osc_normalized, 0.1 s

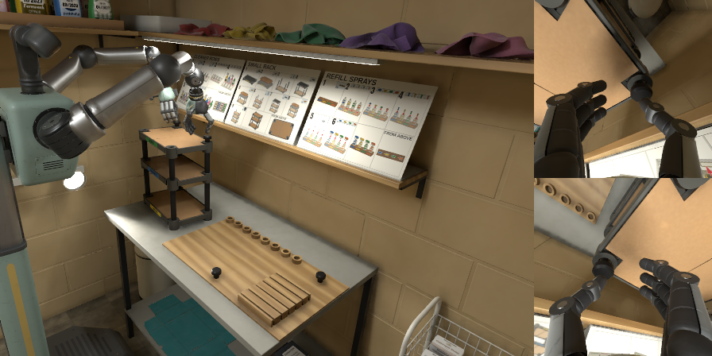R 648 -53 1219, 20 17 -97, -64 77 0, 48, tips 0 -33 145, 23 32 147, 0 33 147, -23 32 146. L 673 215 1216, 18 -19 -97, 75 66 1, 47, tips 0 33 145, 23 -32 147, 0 -32 147, -23 -32 147. Base. Camera -201 -1362 1619, 65 66 -37, 73 -68 6

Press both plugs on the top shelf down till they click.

[0.000, 0.000, 0.000, 0.000, 0.000, 0.000, 0.23, 0.000, 0.000, 0.000, 0.000, 0.000, 0.000, 0.000, 0.000, 0.000, 0.000, 0.000, 0.000, 0.000, 0.000, 0.000, 0.000, 0.000, 0.000, 0.24, 0.000, 0.000, 0.000, 0.000, 0.000, 0.000, 0.000, 0.000, 0.000, 0.000, 0.000, 0.000, 0.000, 0.000, 0.000]
